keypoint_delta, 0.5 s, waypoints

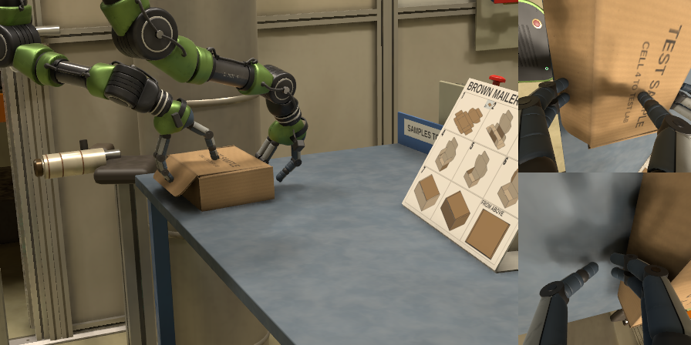R 15 505 1955, -31 94 17, -87 -21 -45, 17, tips 0 -17 145, 12 16 147, -12 16 146. L -171 457 1895, 29 95 11, 88 -31 35, 99, tips 0 57 146, 12 -58 146, -12 -58 146. Base. Camera 536, -1 25 97, 100 4 0

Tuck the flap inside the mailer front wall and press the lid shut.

R500500500505502502497500498t500500500i500500500m500500500 L504502502504493502515500507t500501500i500501501m500502501 B500500500
